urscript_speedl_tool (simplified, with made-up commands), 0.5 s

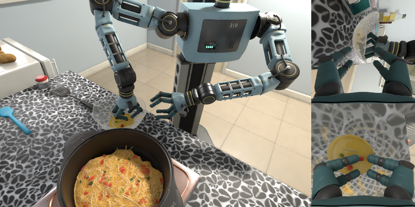R -102 611 637, 0 100 1, 89 0 45, 14, tips 19 -15 109, 19 15 109, -19 15 109, -19 -14 109. L 26 533 619, -91 41 1, -41 -91 1, 51, tips 19 33 131, 19 -34 131, -19 -34 131, -19 34 131. Camera 635, 3 63 77, 100 -4 0

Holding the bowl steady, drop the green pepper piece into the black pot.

right: speedl(in_tool([0.011, -0.034, 0.001, 0.07, 0.15, -0.38]), a=5)
right: rq_move(224)
right: set_thumb([0.000, 0.000, 0.000])
right: set_index([0.000, 0.000, 0.000])
right: set_middle([0.000, 0.000, 0.000])
right: set_ring([0.000, 0.000, 0.000])
left: speedl(in_tool([0.004, -0.011, 0.094, -0.02, -0.02, 0.01]), a=5)
left: rq_move(178)
left: set_thumb([0.000, -0.015, 0.000])
left: set_index([0.000, 0.013, 0.000])
left: set_middle([0.000, 0.013, 0.000])
left: set_ring([0.000, -0.013, 0.000])
